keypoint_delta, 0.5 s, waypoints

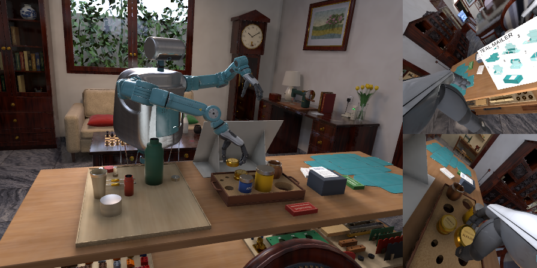R 160 434 1122, -1 100 0, 98 1 -19, 51, tips 15 13 124, 24 78 125, 7 80 125. L 309 239 1682, 0 100 0, -73 0 68, 96, tips 15 12 123, 23 -106 124, 6 -106 125. Base. Camera 1391, 2 28 96, 100 -6 0

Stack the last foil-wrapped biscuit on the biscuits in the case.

R547528538514501490487500508t500511499i500496500m500494499 L499499499500500501500501501 B500500500
